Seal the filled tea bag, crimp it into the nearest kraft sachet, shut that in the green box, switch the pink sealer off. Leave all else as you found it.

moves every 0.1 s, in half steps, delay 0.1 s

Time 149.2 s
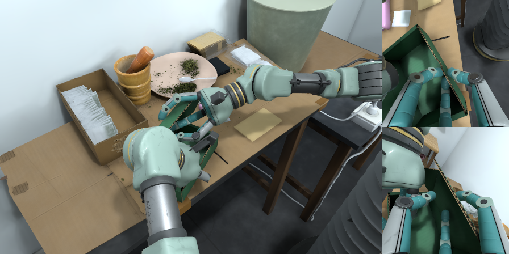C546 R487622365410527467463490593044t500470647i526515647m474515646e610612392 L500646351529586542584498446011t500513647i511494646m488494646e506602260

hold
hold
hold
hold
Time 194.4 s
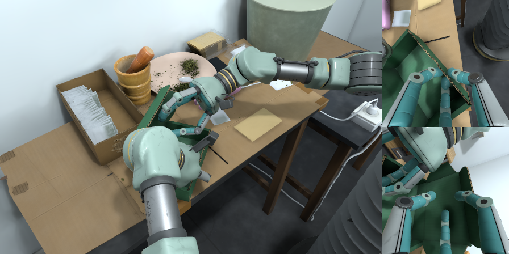C546 R485620368418527449444441559044t500470647i525515646m474515646e604605391 L500646351529586542584498446011t500513647i512493646m489494646e506602260

hold
hold
Li501501500
hold
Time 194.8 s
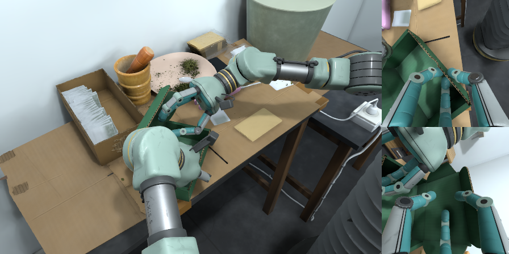C546 R485620368418527449444441559044t500470647i525515646m474515646e604605391 L500646351529586542584498446011t500514647i511493647m489494646e506602260

hold
hold
hold
hold
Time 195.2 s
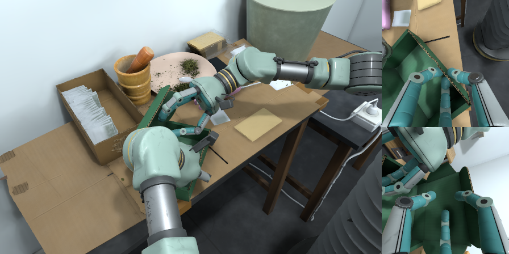C546 R485620368418527449444441559044t500470647i525515646m474515646e604605391 L500646351529586542584498446011t500514647i512493647m489494646e506602260

hold
hold
Lt500499499
hold
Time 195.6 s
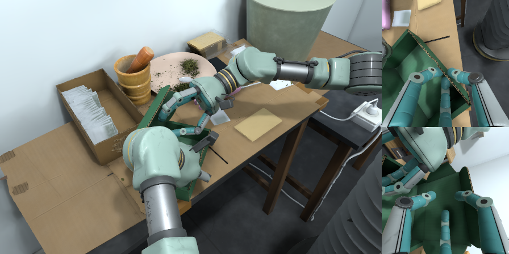C546 R485620368418527449444441559044t500470647i525515646m474515646e604605391 L500646351529586542584498446011t500514647i512493647m489494646e506602260

hold
hold
hold
hold
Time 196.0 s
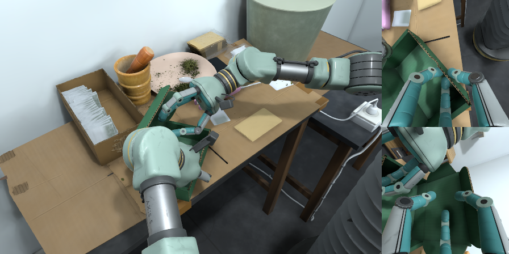C546 R485620368418527449444441559044t500470647i525515646m474515646e604605391 L500646351529586542584498446011t500514646i512493647m489494646e506602260

hold
hold
Li500501500
hold
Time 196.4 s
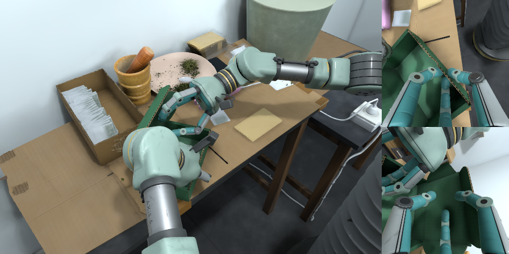C546 R485620368418527449444441559044t500470647i525515646m474515646e604605391 L500646351529586542584498446011t500514646i512493647m489494646e506602260

Lt500498500
hold
hold
hold
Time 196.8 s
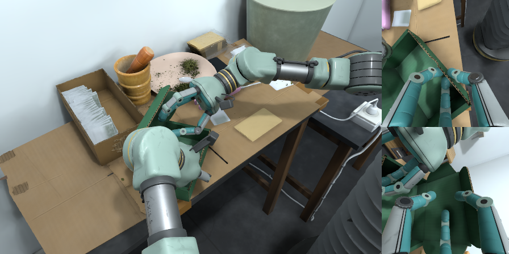C546 R485620368418527449444441559044t500470647i525515646m474515646e604605391 L500646351529586542584498446011t500513647i512493647m489494646e506602260

hold
hold
hold
Lt500499499
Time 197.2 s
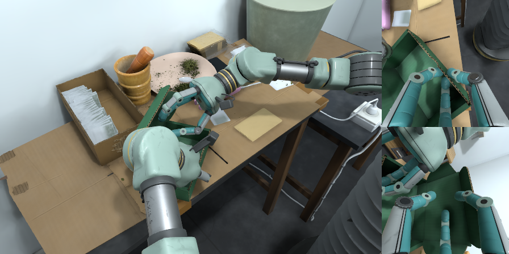C546 R485620368418527449444441559044t500470647i525515646m474515646e604605391 L500646351529586542584498446011t500513647i512493647m489494646e506602260

hold
hold
hold
Lt500499500
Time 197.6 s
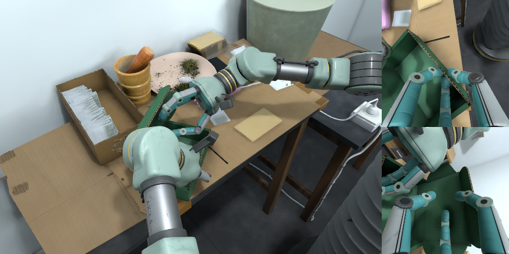C546 R485620368418527449444441559044t500470647i525515646m474515646e604605391 L500646351529586542584498446011t500513646i512493647m489494646e506602260

hold
Li501501500
hold
hold
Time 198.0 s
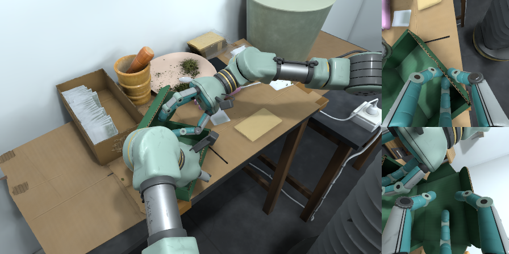C546 R485620368418527449444441559044t500470647i525515646m474515646e604605391 L500646351529586542584498446011t500513647i512493647m489494646e506602260

hold
hold
hold
hold
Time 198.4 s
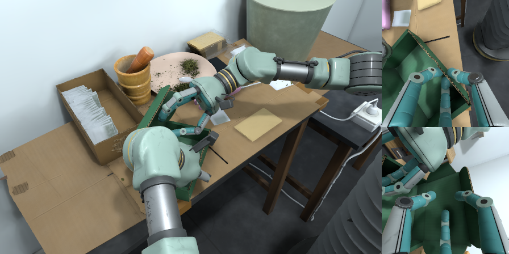C546 R485620368418527449444441559044t500470647i525515646m474515646e604605391 L500646351529586542584498446011t500513647i512493647m489494646e506602260

Lt500499499
hold
hold
hold
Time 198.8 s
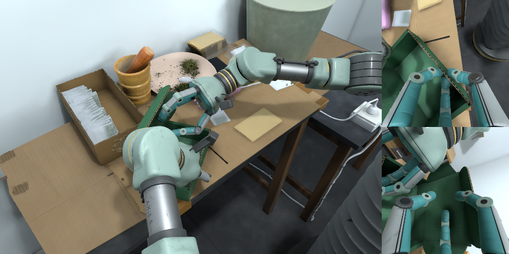C546 R485620368418527449444441559044t500470647i525515646m474515646e604605391 L500646351529586542584498446011t500513646i512493647m489494646e506602260

hold
hold
hold
hold
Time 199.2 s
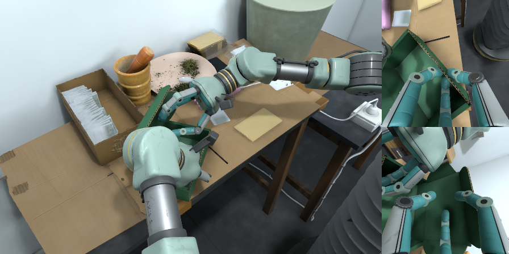C546 R485620368418527449444441559044t500470647i525515646m474515646e604605391 L500646351529586542584498446011t500513646i512493647m489494646e506602260

Lt500499500i500502499
hold
hold
hold
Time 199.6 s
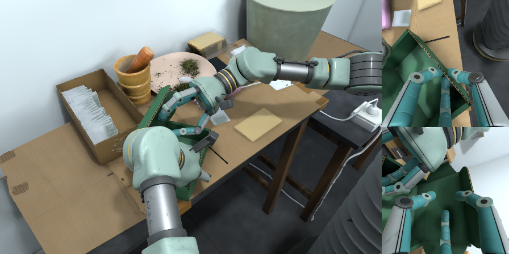C546 R485620368418527449444441559044t500470647i525515646m474515646e604605391 L500646351529586542584498446011t500514647i512494646m489494646e506602260

hold
Li501501500
hold
hold
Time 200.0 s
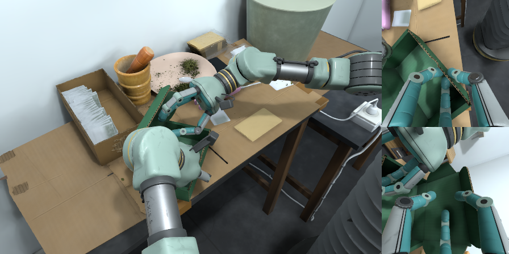C546 R485620368418527449444441559044t500470647i525515646m474515646e604605391 L500646351529586542584498446011t500514647i512493646m489494646e506602260

hold
hold
hold
Li500501500
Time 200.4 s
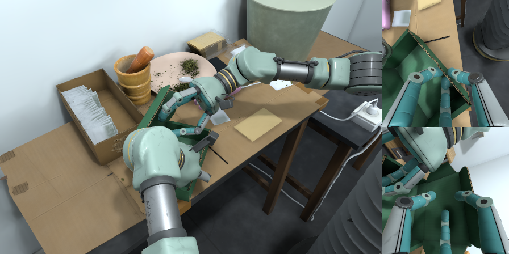C546 R485620368418527449444441559044t500470647i525515646m474515646e604605391 L500646351529586542584498446011t500514647i512493646m489494646e506602260

Li500501501
hold
hold
hold
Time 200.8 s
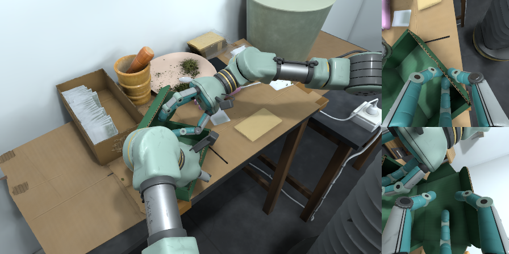C546 R485620368418527449444441559044t500470647i525515646m474515646e604605391 L500646351529586542584498446011t500514647i512493647m489494646e506602260

hold
Lt500499499
hold
Li500501499
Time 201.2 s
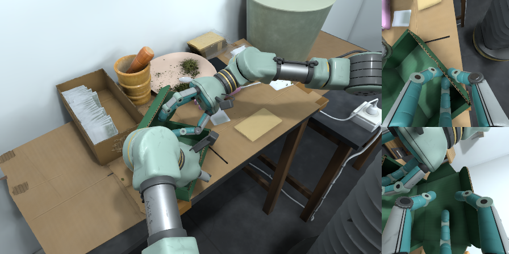C546 R485620368418527449444441559044t500470647i525515646m474515646e604605391 L500646351529586542584498446011t500514647i512493647m489494646e506602260

hold
hold
hold
hold
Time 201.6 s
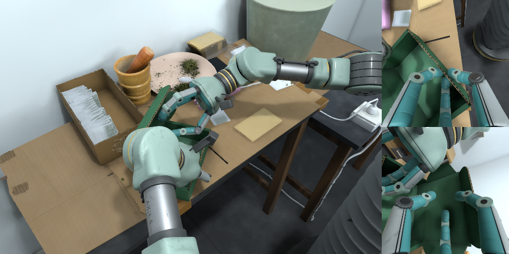C546 R485620368418527449444441559044t500470647i525515646m474515646e604605391 L500646351529586542584498446011t500514646i511494646m489494646e506602260

hold
Li501500500
hold
hold
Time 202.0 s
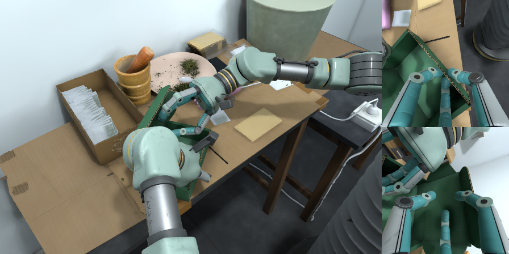C546 R485620368418527449444441559044t500470647i525515646m474515646e604605391 L500646351529586542584498446011t500514646i512493646m489494646e506602260

Lt500499500
hold
hold
hold
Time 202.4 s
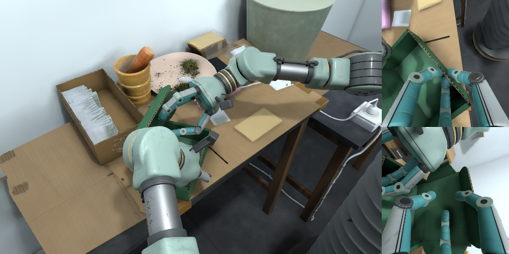C546 R485620368418527449444441559044t500470647i525515646m474515646e604605391 L500646351529586542584498446011t500514647i512493646m489494646e506602260

hold
hold
Lt500498500i500501501
hold
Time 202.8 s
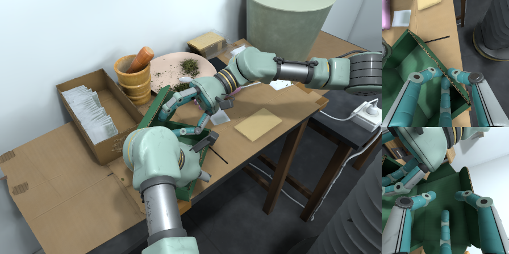C546 R485620368418527449444441559044t500470647i525515646m474515646e604605391 L500646351529586542584498446011t500514647i512493646m489494646e506602260

hold
hold
Lt500499499
Li500501499
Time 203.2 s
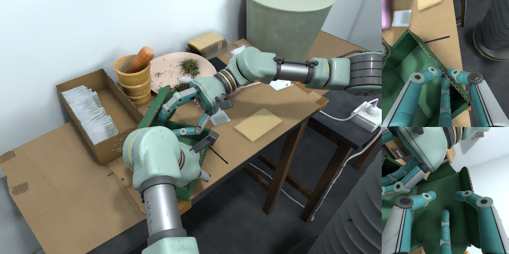C546 R485620368418527449444441559044t500470647i525515646m474515646e604605391 L500646351529586542584498446011t500513647i512493647m489494646e506602260

hold
hold
hold
Li501501500
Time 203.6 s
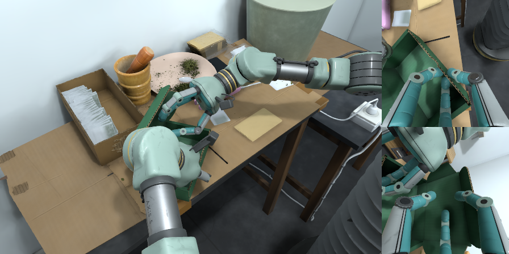C546 R485620368418527449444441559044t500470647i525515646m474515646e604605391 L500646351529586542584498446011t500513647i511493647m489494646e506602260

hold
hold
Lt500499500
hold
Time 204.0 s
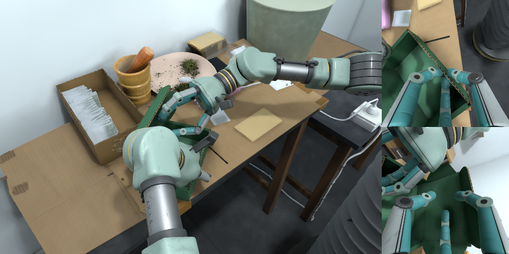C546 R485620368418527449444441559044t500470647i525515646m474515646e604605391 L500646351529586542584498446011t500513647i512493647m489494646e506602260

R510496503 Lm499499500
R517498507 Lt500500499
R532498518
R548498529 Li500502500
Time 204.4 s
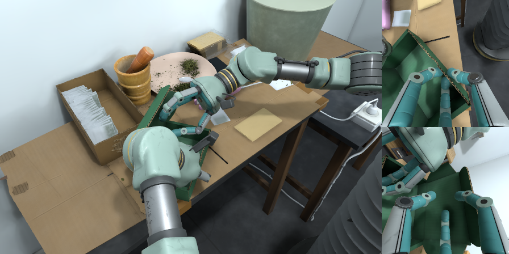C546 R486620369418527449444441558044t500470647i525515646m474515646e605606391 L500646351529586542584498446011t500513647i512493647m489493646e506602260

R558496542
R561496555 Lt500499500
R560494572 L506496502500498500500m500500501
R560492587 L508496507498494501500i501501500
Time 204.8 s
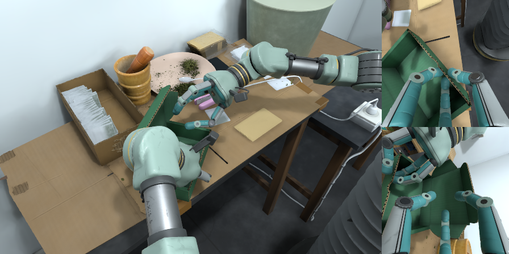C546 R495620376418527449444441559044t500470647i525515646m474515646e613609398 L500646351529586542584498446012t500514646i511494647m488493646e506602260

R565492592501502498500 L511496512495492503500m500501500
R570496589500510494500e563494554 L513496514495490503500
R570504573497520489500 L509496511497492503500t500498499i497502499m504502498
R567512549496528484500 Lt500495497i493504496m508504496
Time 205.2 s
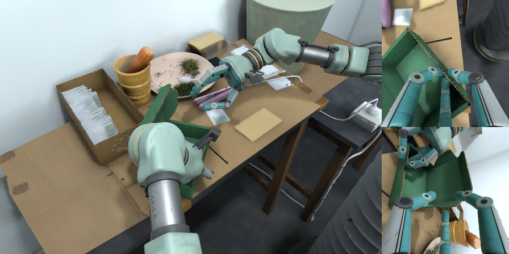C546 R506620392418529451445442560044t500470647i525515646m474515646e624609407 L501646353527587542586498450011t500514647i512494647m488493647e506602261

R561516526497532480500m501500500 L504496501t500492496i489506494m511506494
R557518513497534480500 Lt500492496m509505495
R553518505496534480500
R551518503496534480500
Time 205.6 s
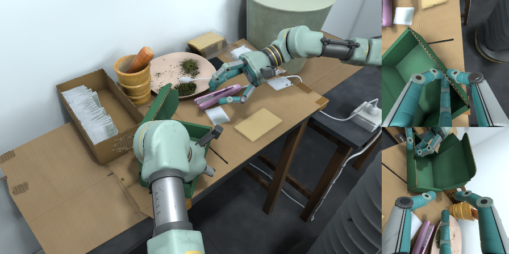C546 R517623400414538467451449570044t500470647i525515646m474515646e638608416 L501646353525587542587498452002t500511645i507495645m494497644e506602261

R551518503496536480500t500501499i500499500
R551518505496536480500
R550518506496538480500t500501500
R548518506496538480500
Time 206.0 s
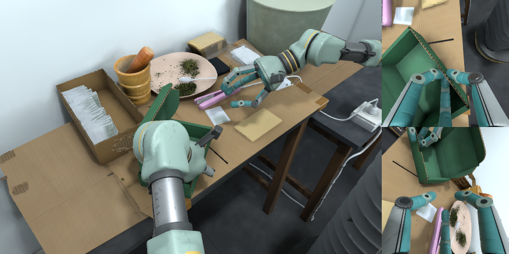C546 R526628400414548484461457581043t500471646i526514646m475515646e646611417 L501646353525587542587498452002t500511645i507495645m494497644e506602261

R548518506496538480500
R548520506496536480500
R548520506496536480500i499500500
R548520506496536478500
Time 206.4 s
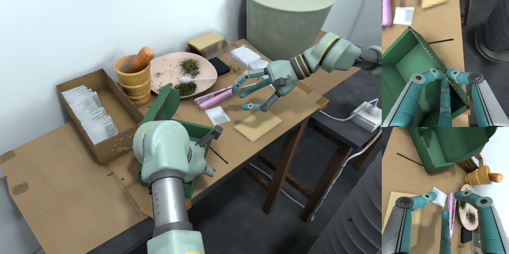C546 R535632402419559503476463590042t500471647i526514646m475515646e648615414 L501646353525587542587498452002t500511645i507495645m494497644e506602261

R548518506496536478500
R548520506496536478500
R548520506496536480500m501499500
R546520505497536480500e485508487
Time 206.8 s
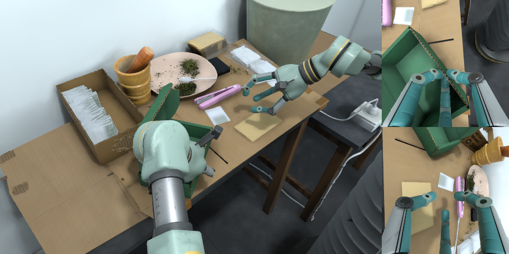C546 R543636404430569518492467594042t500471647i525514646m475515646e648618412 L501646353525587542587498452002t500511645i507495645m494497644e506602261

R542518506497534480500e484506489
R534514504498526485500
R524508503499518489500
hold
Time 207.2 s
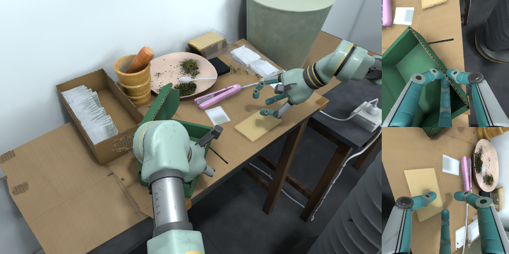C546 R551640405444577530507469595041t500471647i525514646m476514646e646620410 L501646353525587542587498452002t500511645i507495645m494497644e506602261

hold
hold
hold
hold
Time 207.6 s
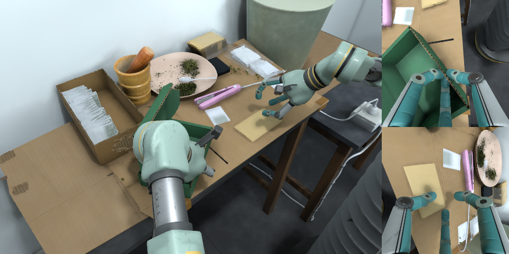C546 R553641405447578532510469594041t500471647i525514646m476514646e645620409 L501646353525587542587498452002t500511645i507495645m494497644e506602261

hold
R502498501
hold
hold
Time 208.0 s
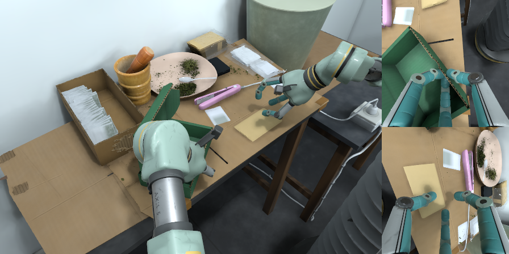C546 R553641405447579532510469594041t500471647i525514646m476514646e645620409 L501646353525587542587498452002t500511645i507495645m494497644e506602261

hold
hold
hold
hold
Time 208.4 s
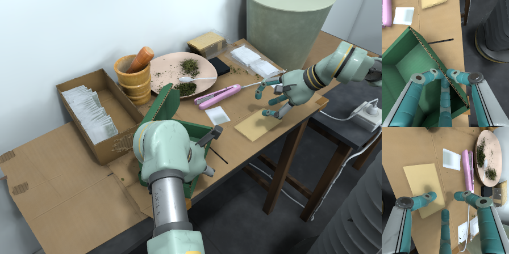C546 R552641406447578532510469594041t500471647i525514646m476514646e645620409 L501646353525587542587498452002t500511645i507495645m494497644e506602261

hold
hold
hold
hold
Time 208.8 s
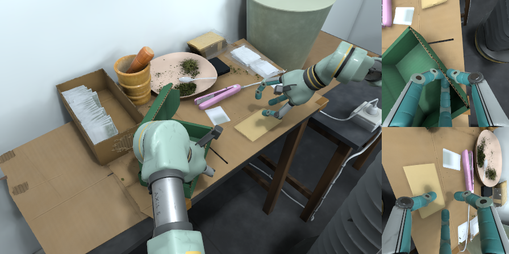C546 R552641406447578532510469594041t500471647i525514646m476514646e645620409 L501646353525587542587498452002t500511645i507495645m494497644e506602261

hold
hold
hold
hold
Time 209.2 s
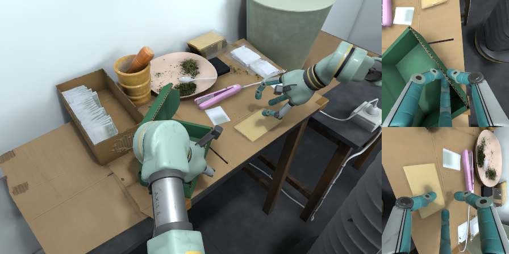C546 R552641406447578532510469594041t500471647i525514646m476514646e645620409 L501646353525587542587498452002t500511645i507495645m494497644e506602261

hold
hold
hold
hold
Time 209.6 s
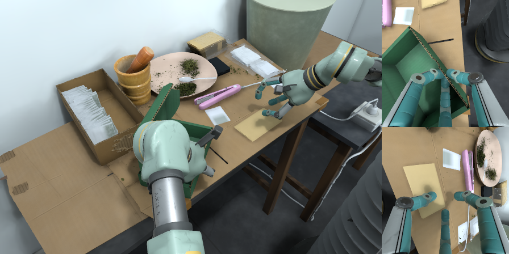C546 R552641406447578532510469594041t500471647i525514646m476514646e645620409 L501646353525587542587498452002t500511645i507495645m494497644e506602261

hold
hold
hold
hold
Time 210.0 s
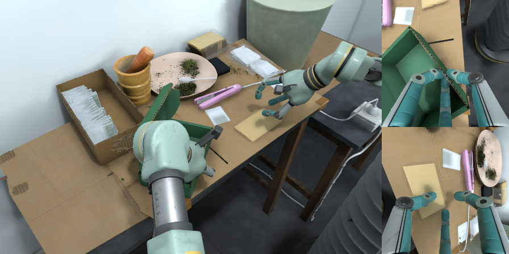C546 R552641406447578532510469594041t500471647i525514646m476514646e645620409 L501646353525587542587498452002t500511645i507495645m494497644e506602261

hold
hold
hold
hold
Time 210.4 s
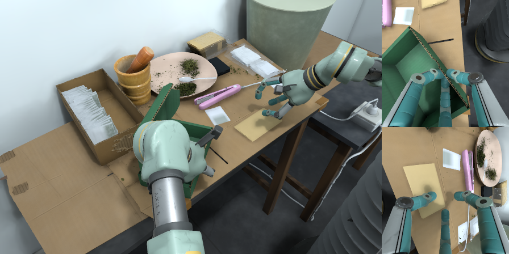C546 R552641406447578532510469594041t500471647i525514646m476514646e645620409 L501646353525587542587498452002t500511645i507495645m494497644e506602261

hold
hold
hold
hold
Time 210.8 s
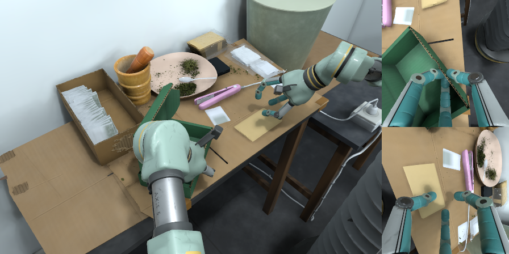C546 R552641406447578532510469594041t500471647i525514646m476514646e645620409 L501646353525587542587498452002t500511645i507495645m494497644e506602261

hold
hold
hold
hold
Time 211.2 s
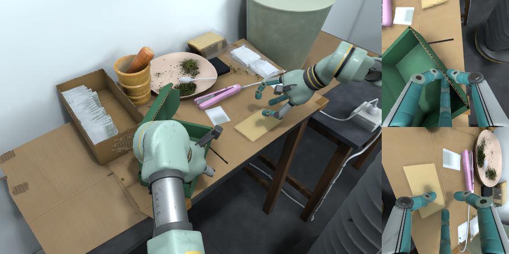C546 R552641406447578532510469594041t500471647i525514646m476514646e645620409 L501646353525587542587498452002t500511645i507495645m494497644e506602261

hold
hold
hold
Li494506496
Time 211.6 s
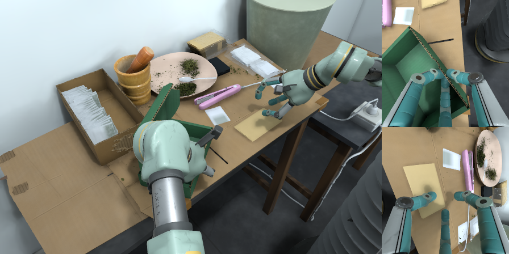C546 R552641406447578532510469594041t500471647i525514646m476514646e645620409 L501646353525587542587498452002t500511645i507495645m494497644e506602261

hold
hold
hold
hold
